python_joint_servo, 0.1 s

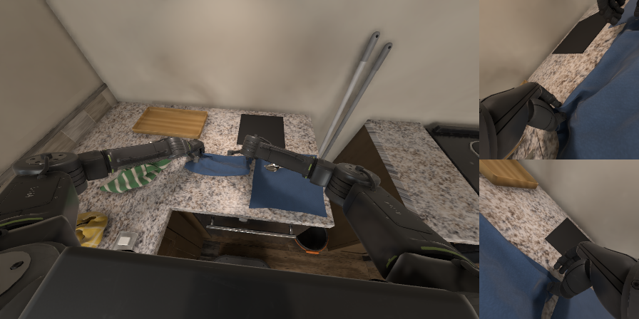R joints 57 13 -83 78 22 -68 73, 575 16 952, 2 0 -100, 100 3 2, 24, tips 12 21 105, 18 58 105, 3 58 105, -11 58 102, -23 60 92. L joints 60 51 -93 88 34 -30 52, 572 239 927, 8 -2 -100, -96 27 -8, 0, tips 14 -39 102, 17 -49 106, 2 -41 103, -10 -38 102, -23 -41 92. Torso joints 881. Base. Head 6 54. Camera 126 8 1541, 58 6 -81, 10 -100 0
right.servo_j([0.999, 0.223, -1.446, 1.360, 0.390, -1.187, 1.272])
right.gripper.move(0.024)
right.move_thumb(0.012, 0.021, 0.105)
right.move_index(0.018, 0.058, 0.105)
right.move_middle(0.003, 0.058, 0.105)
right.move_ring(-0.011, 0.058, 0.102)
right.move_little(-0.023, 0.060, 0.092)
left.servo_j([1.050, 0.893, -1.621, 1.536, 0.602, -0.527, 0.914])
left.gripper.move(0.000)
left.move_thumb(0.014, -0.039, 0.102)
left.move_index(0.017, -0.049, 0.106)
left.move_middle(0.002, -0.041, 0.103)
left.move_ring(-0.010, -0.038, 0.102)
left.move_little(-0.023, -0.041, 0.092)
torso.move(0.881)
base.move(0.000, 0.000, 0.000)
head.move(0.100, 0.948)

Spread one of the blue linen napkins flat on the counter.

right.servo_j([0.994, 0.229, -1.446, 1.386, 0.387, -1.208, 1.281])
right.gripper.move(0.029)
right.move_thumb(0.012, 0.017, 0.105)
right.move_index(0.018, 0.061, 0.105)
right.move_middle(0.003, 0.061, 0.105)
right.move_ring(-0.011, 0.061, 0.102)
right.move_little(-0.023, 0.063, 0.092)
left.servo_j([1.049, 0.891, -1.623, 1.531, 0.603, -0.525, 0.913])
left.move_thumb(0.018, -0.065, 0.085)
left.move_index(0.016, -0.025, 0.095)
left.move_middle(0.004, -0.035, 0.100)
